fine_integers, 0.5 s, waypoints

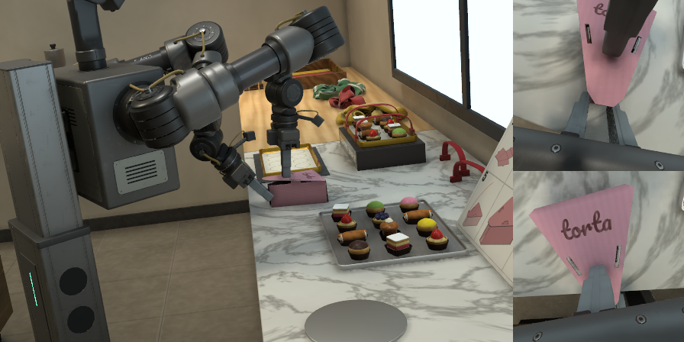R 478 -89 83, -7 3 -100, -38 -92 0, 0. L 424 -67 36, 59 -25 -77, -39 -92 -1, 24. Base. Camera -536 -1508 584, 53 81 -27, 81 -57 -11
47770,-8862,8302,-30635,6104,1239,0,42404,-6671,3561,27787,-5673,10147,2371,0,0,0

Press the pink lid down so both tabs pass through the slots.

47685,-8797,6857,-30637,6103,1244,0,42421,-6676,3557,27780,-5677,10168,2339,-21,0,1
